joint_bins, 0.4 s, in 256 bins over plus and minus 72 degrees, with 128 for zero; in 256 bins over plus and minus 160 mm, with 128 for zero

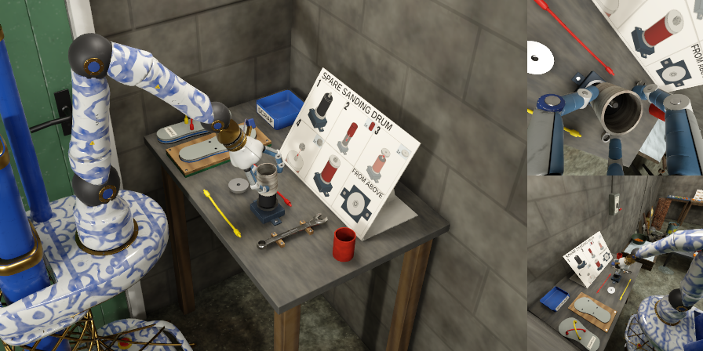R joints -9 2 -25 134 4 14 57, 474 -113 129, 50 -13 -86, 19 -95 26, 53, tips 0 -34 146, 30 17 146, -30 18 146. Torso joints 492. Base. Camera -240 -1244 1248, 41 65 -64, 85 -53 0

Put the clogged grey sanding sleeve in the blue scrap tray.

124 121 132 112 121 153 133 65 128 128 128 128 128 128 128 128 128 128 128 128 128
